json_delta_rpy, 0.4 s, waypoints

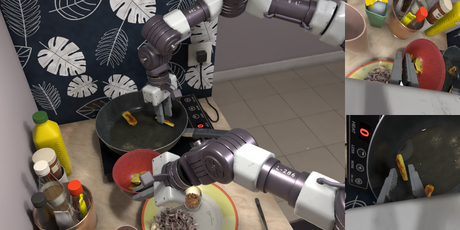R 574 -367 82, -7 10 -99, 79 61 1, 29. L 723 -76 122, 66 -32 -68, -17 -95 27, 6. Camera 749 381 761, -20 -73 -65, -96 27 -1

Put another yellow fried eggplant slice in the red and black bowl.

{"right": {"position": {"x": -1.7, "y": 3.3, "z": -23.5}, "rotation": {"roll": -0.2, "pitch": 0.2, "yaw": 0.5}}, "left": {"position": {"x": 0.0, "y": 0.0, "z": 0.5}, "rotation": {"roll": -0.2, "pitch": 0.0, "yaw": 0.0}, "grip": 0.00}}
